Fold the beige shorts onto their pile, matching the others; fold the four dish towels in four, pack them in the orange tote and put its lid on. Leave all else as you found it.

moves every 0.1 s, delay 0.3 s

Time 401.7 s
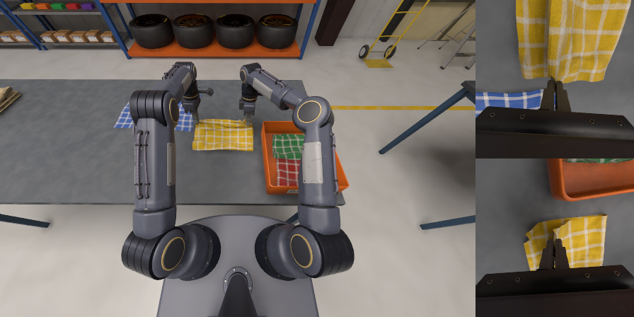C558 R512643389500599483495483402002e552576331 L449642392499599484495484402003e449565325 E500558

R502516509503500500500 L501515509503500500500
R501510505502500500500 L501509505
R501503501
hold
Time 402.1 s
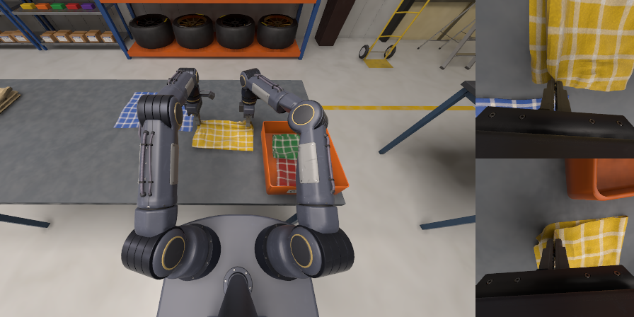C558 R513650394500599488494488401002e551581333 L449650398499599488495488401003e449570328 E500558

hold
R501500499502500500500 L500501500502500500500
R501502499504500500500 L500502500504500500500
R501503499505500500500 L500502499505500500500
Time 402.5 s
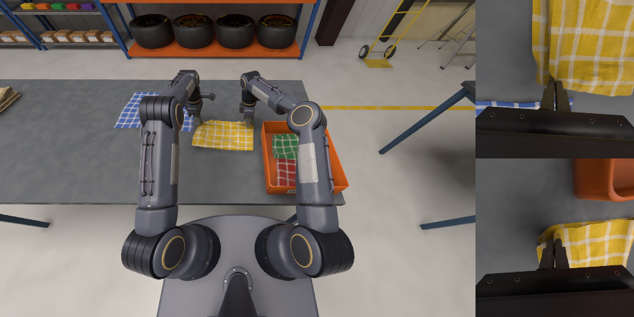C558 R513652395500599489494489401002e550582333 L449651399500599489494489401003e449572329 E500558

R500503499505500500500e508498499 L500502499505500500500
L500502500
L500500500502499500500
hold
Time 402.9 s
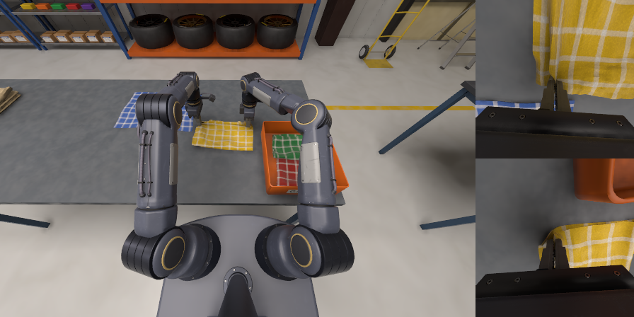C558 R513653395500600494494494400002e553580332 L449652399500600494494494400003e449569328 E500558

hold
R501500499500500500527 L499500499500500500526
hold
hold
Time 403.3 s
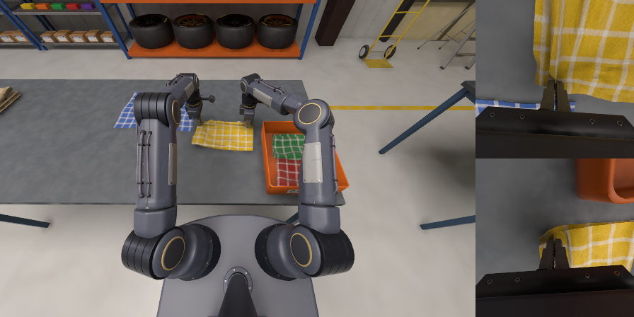C558 R513653395500600496494496400002e554580332 L449653399500600497495497400003e449567327 E500558

L500499498
hold
L501499499
hold
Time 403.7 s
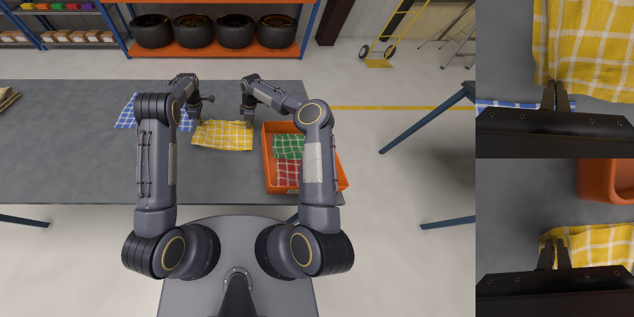C558 R513653395500600496494496400014e554580332 L449653399500600497495497400009e449568327 E500558

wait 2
R500499505501500500500 L500499504
R500500511502500500500 L501499509501501500500
R501500513502500500500 L501500511502501500500
R501500511502500500500 L501499510
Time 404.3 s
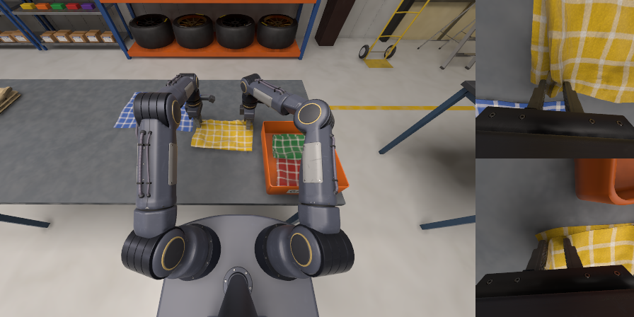C558 R513653395500600496494496400029e554580332 L449653399500600497495497400029e449568327 E500558

R501499509502500500500 L500499508502500500500
R500498507502500500500 L500498506
R500492505 L500492504
R500484503 L500484503
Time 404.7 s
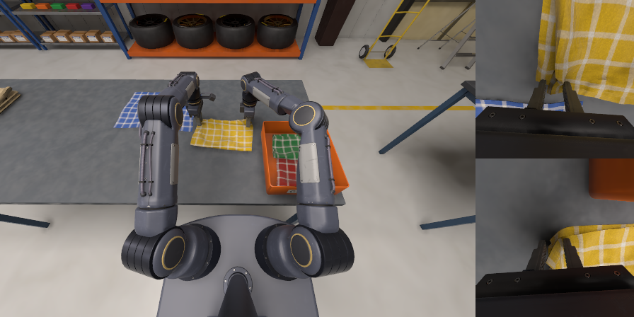C558 R513653400500600498494498400029e551583333 L449653403500600498494498400029e449571329 E500558

R500473501 L500473502
R500467500 L500468500
R500476500 L501476499
R501491499 L500490499
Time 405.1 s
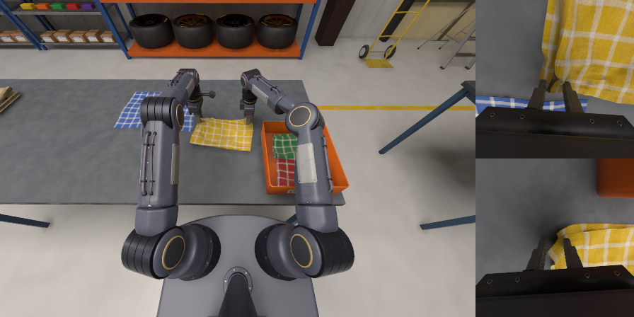C558 R513650403500600500494500400029e549583333 L449650406500600499494499400029e449573329 E500558

hold
hold
R498498498501494500540 L501497488502506501540
R495496498501488499540 L501494477504513501540
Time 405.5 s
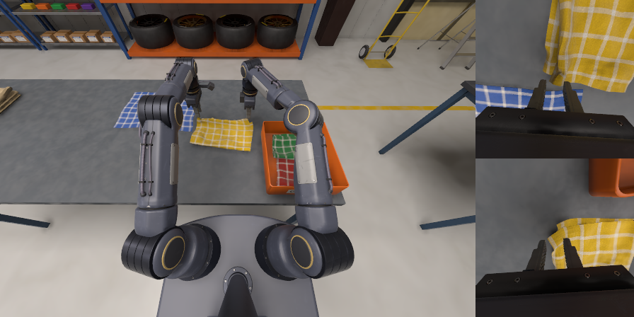C558 R513641404500600500494500400029e547581333 L449641406500600499494499400029e449571329 E500558

R493495496502485499540 L502492470505516501540
R492497497502485499540 L501493471504517501540
R493497498501486500540 L502494474504516502540
R492498498501485500540 L503495475504516502540
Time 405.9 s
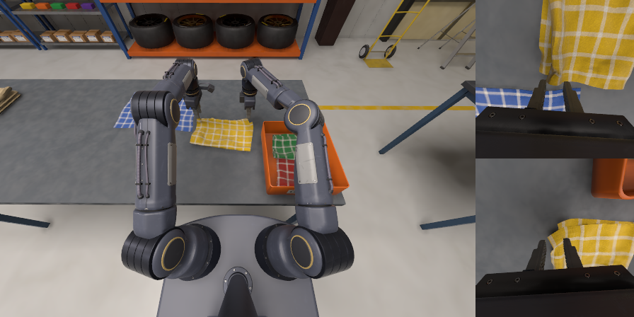C558 R512641403500600501502501400029e547580332 L449640402499600502486502401029e449563324 E500558

R492497497501485500532 L504495475504516501528
R491497497501485499500 L504496476504516501500
R491498497501485499500 L504496478504516501500
R490499497501485499500 L505497480504516502500
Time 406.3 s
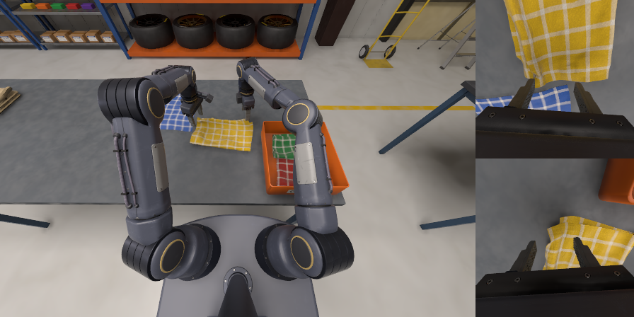C558 R509640403501600503524502403069e546579332 L450638391498600509463508407074e447550313 E500558

R491498498502485500500 L506497482504516502500
R491498498502485500500 L507497483504516501500
R491498498501485500500 L506498484504516501500
R490499498501486499500 L506498486504516502500
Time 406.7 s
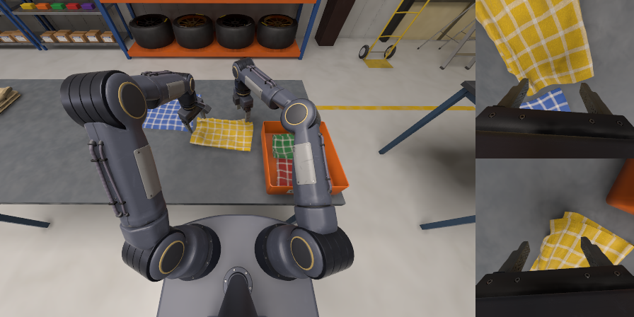C558 R505639402501600504544503410088e544579332 L452637383499599515443512419088e444542304 E500558

R489500498501485499500 L508499487504516503500
R488499498501485499500 L510499488504515504500
R487499498501485499500 L514500489504515504500
R486500498501485499500 L518500489505515504500
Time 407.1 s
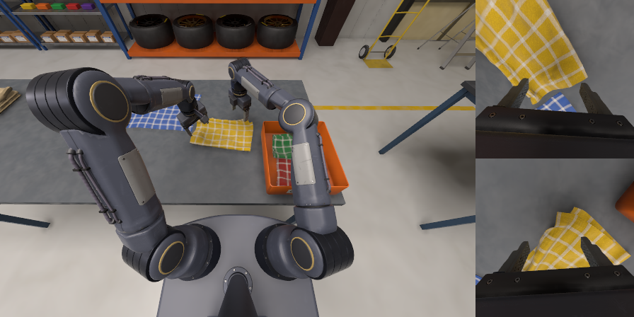C558 R501639402501600506562504422088e543579332 L454636376502598521425515435088e441538298 E500558

R484500498501485498500 L520501489505515504500
R483500498502485498500 L522501490505514505500
R483500498502484499500 L523502491505515505500
R484501498501484499500 L524502492505515505500
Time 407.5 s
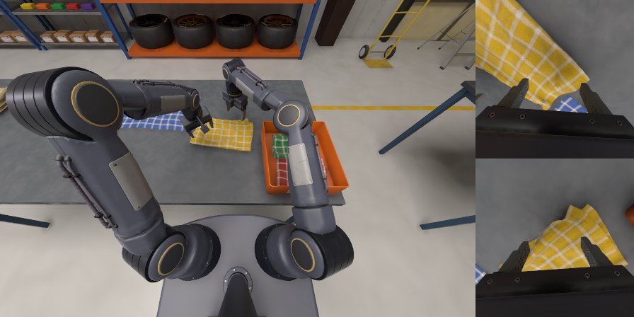C558 R496639402501600507578504437088e539580332 L460637372501596527412514454088e441536294 E500558

R486501498501485499500 L522503493504515504500
R486501498501485499500 L522504493504515504500
R488502498501485499500 L520504494505515504500
R490503498501485498500 L517505495505514505500
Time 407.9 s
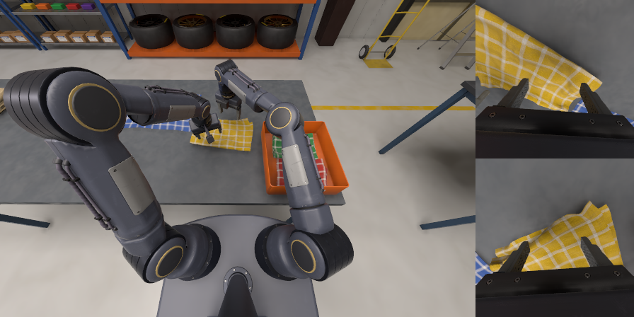C558 R489639401501600509590503456088e533581331 L469638369501594533404510475088e444534292 E500558

R493502499502485498500 L512506496505515505500
R496504499502486499500e501504503 L508508497504514504500
R499512499501491500500e505507505 L504514499503509502500
R500520499 L501520500501503501500
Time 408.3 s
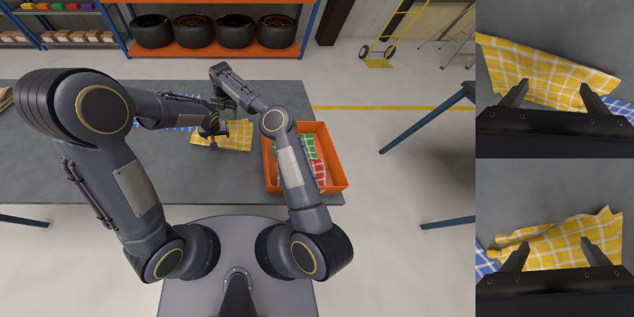C558 R483640401501599511597502477088e529583331 L477639367503592539400505496088e448534291 E500558

R500516499 L500515499
hold
hold
L500499499
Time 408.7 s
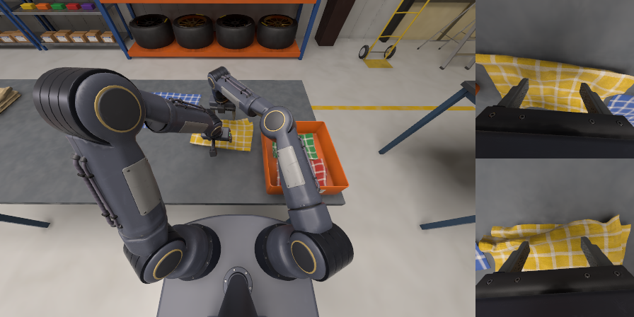C558 R482645401500599512600501490088e530585332 L479645366505590542401501510088e451535294 E500558

hold
hold
hold
L501500500
hold
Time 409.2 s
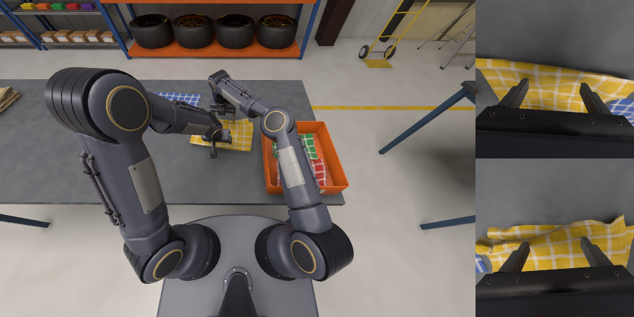C558 R482647401500599512599501490088e531586332 L479647366505591542401501510088e452535294 E500558

hold
L500499499
hold
R500501499 L500501499
R500505498500500499500 L499504499
R500508498 L499507499
R499509498 L499507499
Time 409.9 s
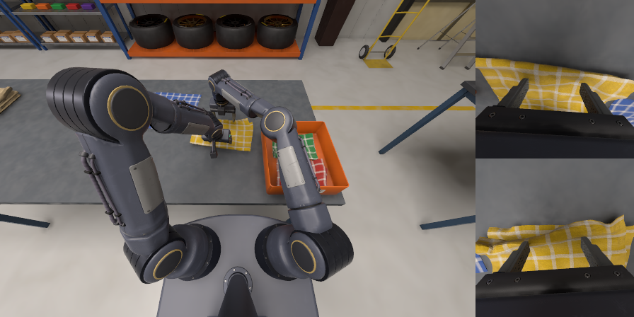C558 R482647401500599512599501490088e531586332 L479647366505591542400501510088e452536295 E500558

R499509498 L499507499
R499509498 L499507499
R499508498 L499507499
R499508498 L499507499500500501500
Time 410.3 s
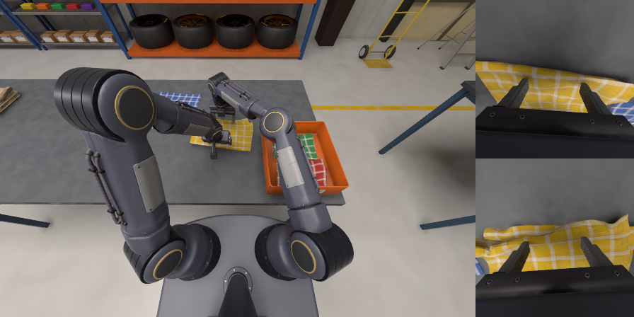C558 R482650401501599512599500490088e530587332 L479650366505591542400501510088e454536296 E500558

R500506498 L499506499
hold
hold
R500501499
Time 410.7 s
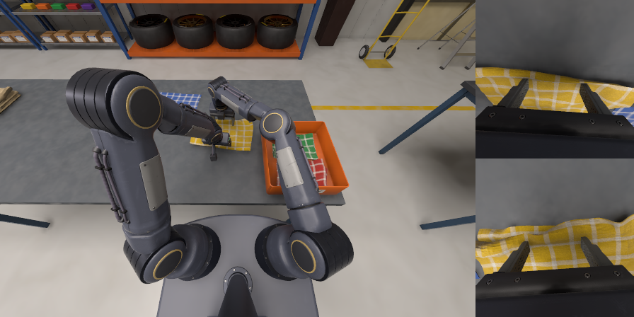C558 R481654400501599512600500490088e530588333 L478653366504591542400500510088e456538298 E500558

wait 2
R500501499500500500494 L500501499500500499494
hold
R500501498500500500494
hold
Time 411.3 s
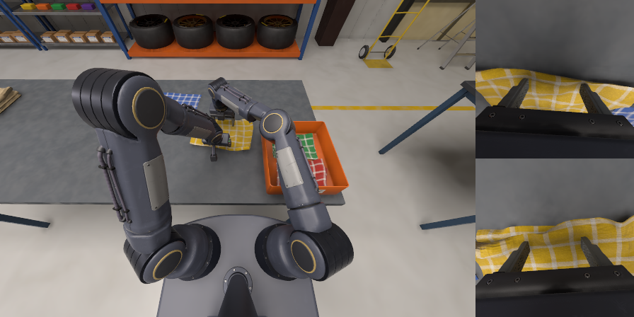C558 R481654401501599512599500490088e530589333 L478653367504591542400499510088e457538298 E500558

L501501499
R500501499
R500501499499500499494 L501501499500500500494
hold
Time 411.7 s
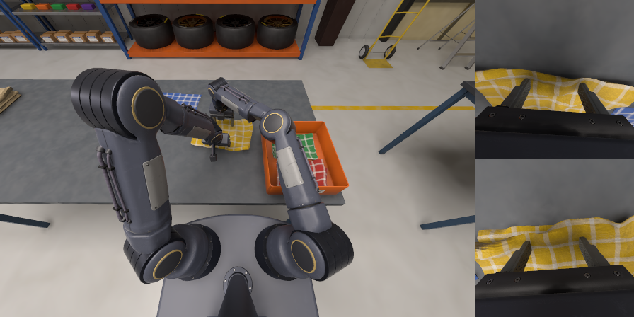C558 R481654400501599512599500490082e530588333 L478653367504591542401500510082e456538298 E500558

R500501499500500500500
hold
R501501498500500500495 L500501499500500500495
hold
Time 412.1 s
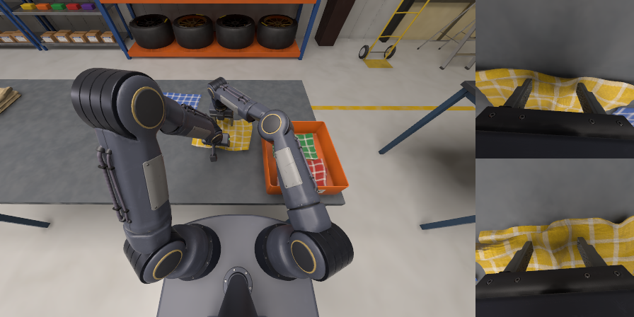C558 R481654401502599512599499490076e529589333 L478654367504590542401500510076e456538298 E500558

hold
R500501499
R500501499500500500495 L500501499500500500495
hold
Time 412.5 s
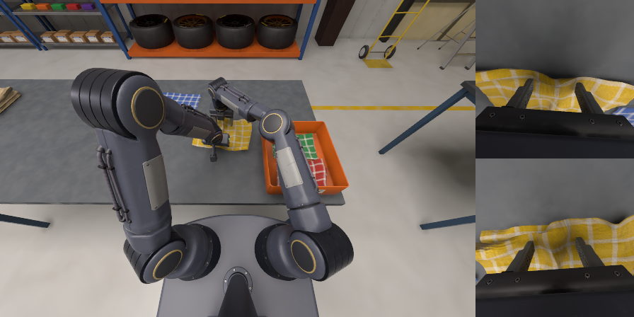C558 R481654400501599512599500490071e530589333 L478654367504590542401500510071e456538298 E500558

hold
hold
R500501499500500500494 L500501498500500500494
hold
hold
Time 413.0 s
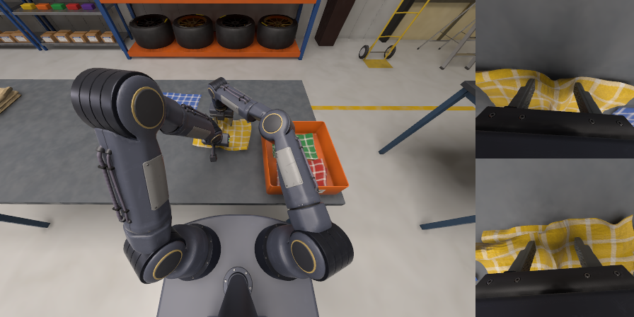C558 R481654401501599512599500490066e530589333 L478654367505590543401500510066e456538298 E500558

hold
R501501499500500499495 L501501499499500501495
hold
hold
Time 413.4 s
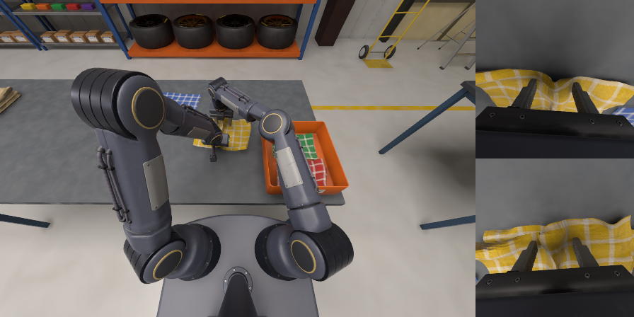C558 R481654401501599512599500490060e530589333 L478653367505590543401500510060e456538298 E500558

hold
R500501499500500500495 L500501499500499500495
hold
L500501499500500500500
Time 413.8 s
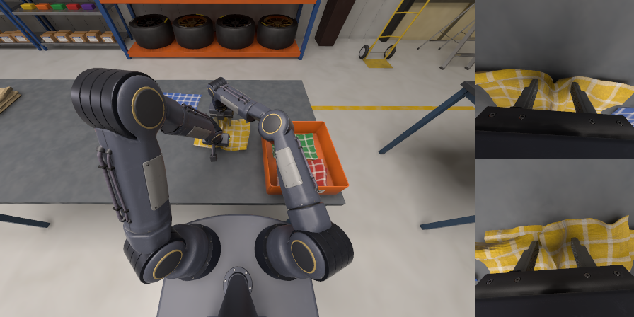C558 R481654401502599512599499490056e529589333 L478654367504591542401500510055e456538298 E500558

R501501498500499500494 L500501499500500500494
hold
R501501499500500500500
hold
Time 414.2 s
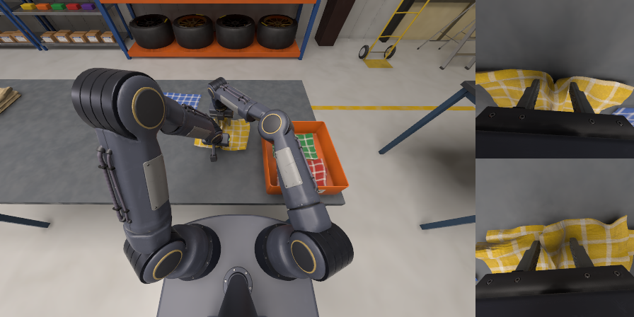C558 R481654401502599512599500490045e529589333 L478654367504590542400500510045e456538298 E500558

R500501499500500500495 L500501499500500500495
hold
hold
hold
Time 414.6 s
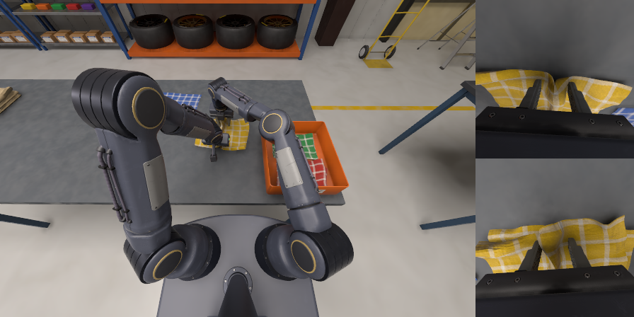C558 R481654401501599512600500490040e530589333 L478654367504590542400500510040e456538298 E500558

R500501499500500500494 L500501499500500500494
hold
hold
hold
R501501499500500500495 L500501499500500501495
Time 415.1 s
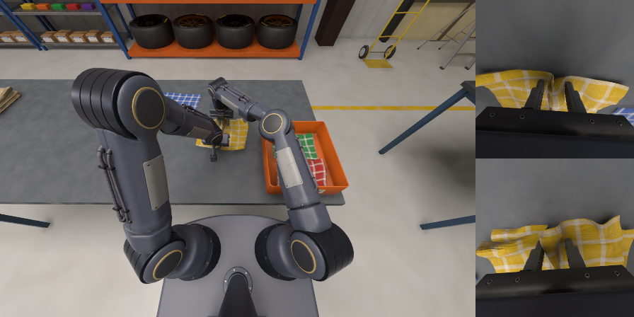C558 R481654401501599512600500490034e530589333 L478654367504590543400500510034e456538298 E500558

hold
hold
R500501499 L500501498499500500500
R500501499500500500494 L500501498499500500495
hold
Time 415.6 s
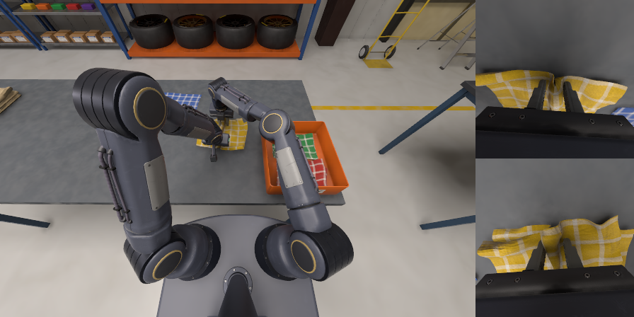C558 R481654401501599512600500490030e530589333 L478653367504590543400500510029e457538298 E500558

hold
hold
R500501499500500500495 L501501499500500500494
hold
hold
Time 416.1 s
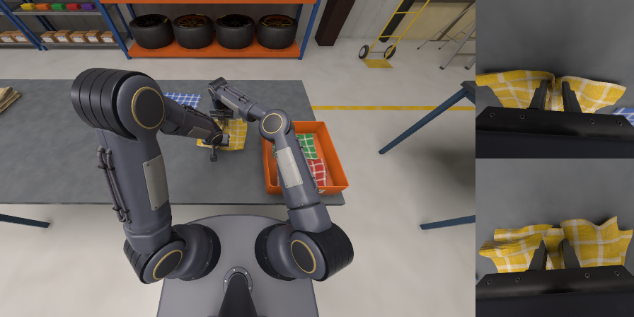C558 R481654401501599512600500490024e530589333 L478654366504591542400500510025e456538298 E500558

L500501499
R501501499500500500494 L500501499500500500494
hold
hold
hold
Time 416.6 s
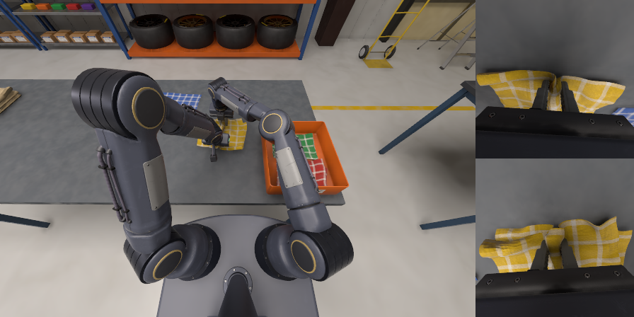C558 R481654401501599512600500490020e530589333 L478653366504590542400500510019e456538298 E500558

R500501499500500499493 L501501499500500500493
R500501499500500499493 L501501499500500500493
R500501499500500500494 L500501499500500500495
R501501499500500500494 L500501498499500500495
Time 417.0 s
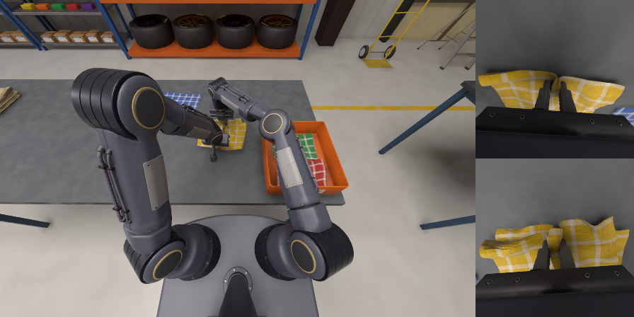C558 R481654401501599512599500490012e530589333 L478653367504590543400500510011e456538298 E500558

R501501499500500500494 L500501498499500500495
hold
L501501499
hold
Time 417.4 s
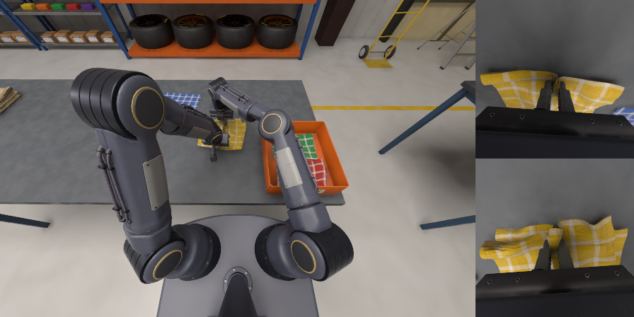C558 R481654401502599512599499490011e529589333 L478653367504591542400500510007e456538298 E500558

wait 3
R500497499 L500497499
R500492499 L500493498
R500487499 L500489498500500500490
R501484499500500501500 L500487498
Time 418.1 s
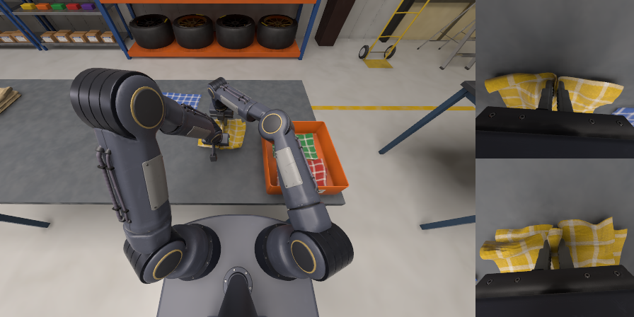C558 R481654401502599512599499490011e530589333 L478653367504591542400500510007e456538298 E500558

R501482499 L500484499
R501481499 L500483499500501501500
R501479498500502500500 L500480498499503501500
R502476497500504500500 L499477496499504500500
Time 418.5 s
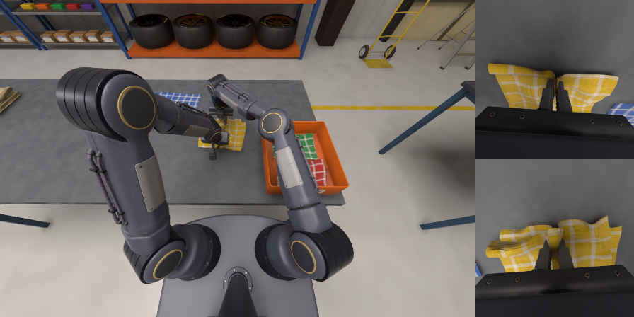C558 R481650400501599512599500490011e529587332 L478650366504591542400500510004e453536296 E500558

R503472495499506500500 L499472495499505500500
R504469494499506500500 L499469494498506500500
R506469494499506500500 L499469494498506500500
R507469494499505500500 L498470494498506501500
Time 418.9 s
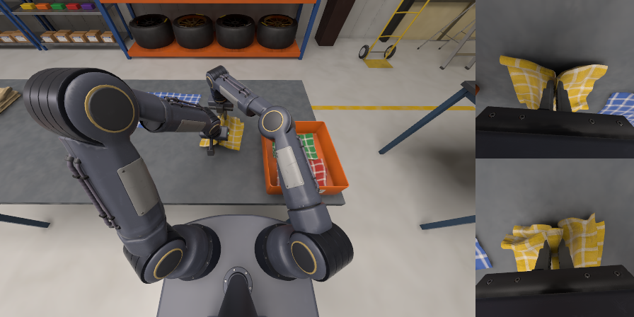C558 R481642400501599511599500487011e529584331 L477642366505591541401500513004e447534292 E500558

R508473493499505500500 L499473494498506501500
R509476492499506501500 L500475495498506501500
R509480492499509501500 L501479497498509501500
R510483493498512501500 L501482498497512502500
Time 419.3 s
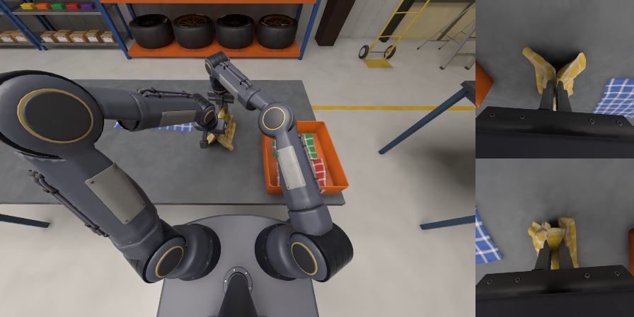C558 R483629398502600510598500479011e528578329 L476629364508592539402500521004e439532285 E500558

R511484493498514501500 L501484499497514502500
R512484493499514501500 L502485500497514502500
R513485493499514501500e511494500 L503485500497513502500
R514486493498514501500e512495500 L503486500497514502500
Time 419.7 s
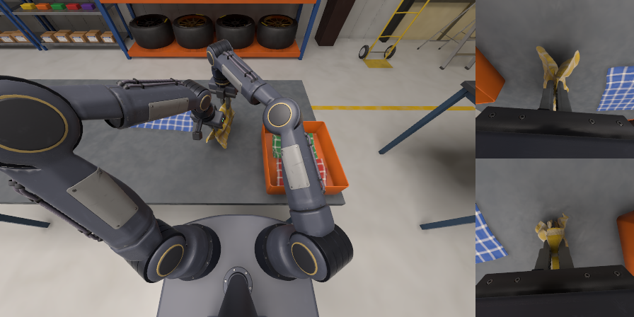C558 R487621395502600508594501467011e530574328 L476621363511593534406499534004e434531282 E500558

R516487492498514501500 L503487501497514502500
R517488492498513500500 L503488502497514502500
R518489492498513501500 L503489503497514502500
R519490492499514501500 L504490503497514502500
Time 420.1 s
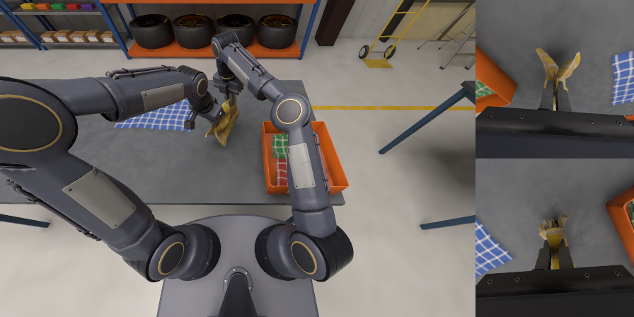C558 R492615393502600505586501449011e535570327 L477615363515595527414498552004e432532283 E500558

R520491492499514501500 L504492503498513502500
R521493492498514501500 L505493504498513502500
R521495492498513501500 L505495505497514502500
R521497493499513501500 L504497505497513502500
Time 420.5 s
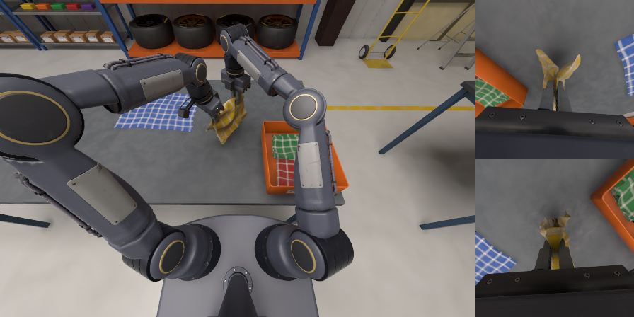C558 R499610390501600503574501433011e543566325 L478610364517597520427499568004e432533286 E500558

R514498495 L503499503498508501500
R506499497499503500500
hold
hold
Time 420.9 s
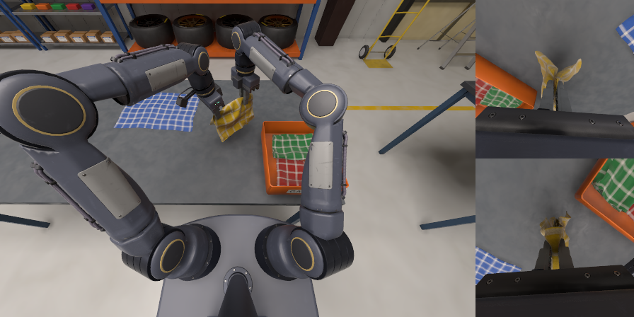C558 R507609387500600500560500420011e551562323 L480608367517598513441500581004e433535291 E500558

hold
hold
L500499498
hold
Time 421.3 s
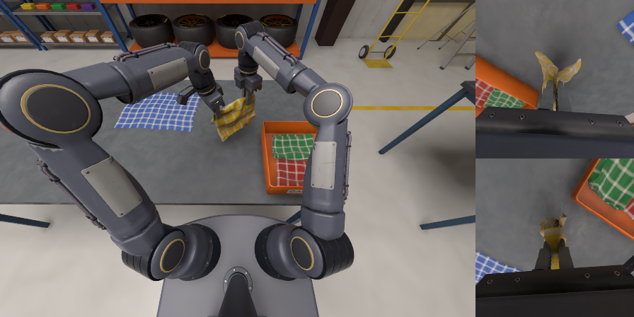C558 R509608387500600499557499418011e552561323 L480608367518598512443500582004e434536292 E500558

hold
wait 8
R509496499504505501500 L505497507503505503500
R518494498506510503500 L512495515506510505500
R524493498507512504500 L517493518507512506500
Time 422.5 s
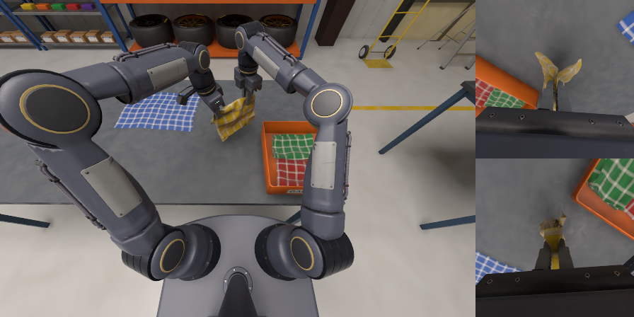C558 R508608387500600499557499418011e552561323 L480608367517598512443500582004e434536292 E500558

R524494498507511503500 L518494518506511506500
R525494499507511503500 L519494518506511505500
R526494500508512503500 L521495517507512505500
R527494500507512503500 L523494515507512505500
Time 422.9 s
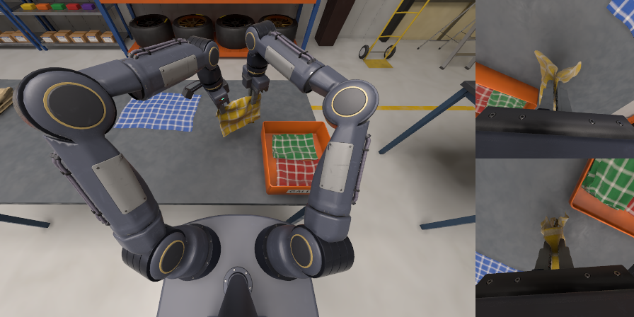C558 R515607387497600508546508412011e560557319 L485606373513598517454491588004e437537295 E500558

R528495499507511503500e524492482 L524495514507511505500
R529496500507511504500 L525496513507511505500
R530496501507512504500 L526496512507511506500
R531495501507512503500 L526496511507511506500
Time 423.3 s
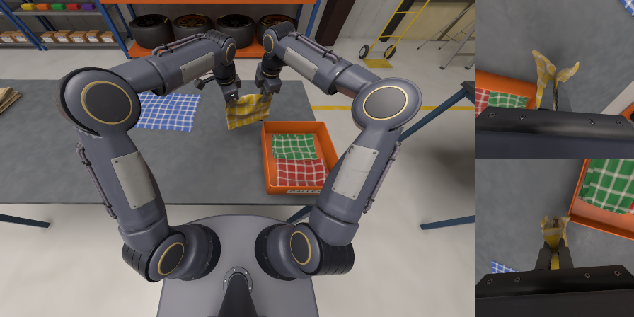C558 R526605387495598519530519407011e571551311 L494604380509597524470480593004e444540301 E500558

R533496500508512503500 L528497510507512505500
R532497500507512503500 L528498508507512505500
R534498501507511503500 L529498507507511505500
R535498502507507501500 L531498506507506504500
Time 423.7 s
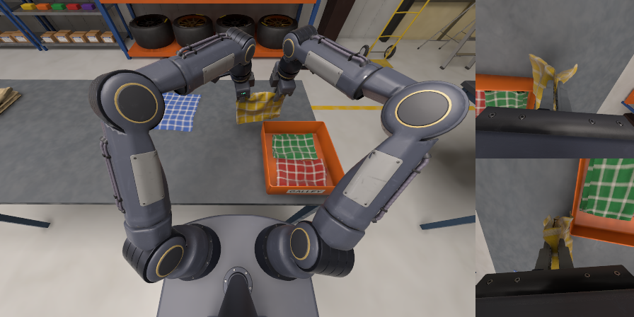C558 R539603388494595530513530406011e579547302 L505603386506595532487469594004e452542305 E500558

R535498502508503500500 L532499505508502501500
R537498502508500500500 L534499505508500500500
R539498502508500500500 L536499505508500500500
R541498503508500500500 L539500504508500500500
